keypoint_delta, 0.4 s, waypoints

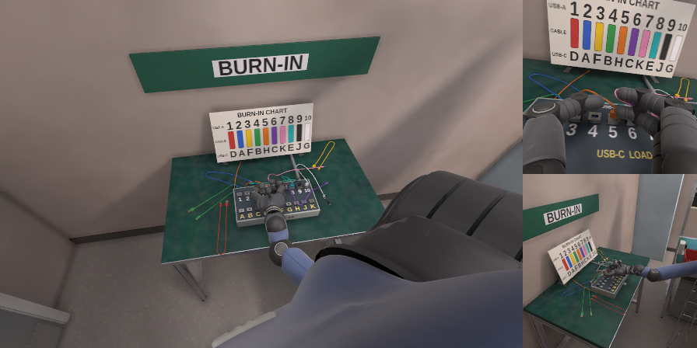R 23 851 648, -11 31 95, 99 -7 13, 17, tips 0 -20 158, 15 19 160, -15 19 160. Base. Head -35 50. Camera 953, 0 77 64, 100 0 0

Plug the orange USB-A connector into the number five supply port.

R497505500506502501498502499t500500500i500500500m500499500 B500500500 E501500
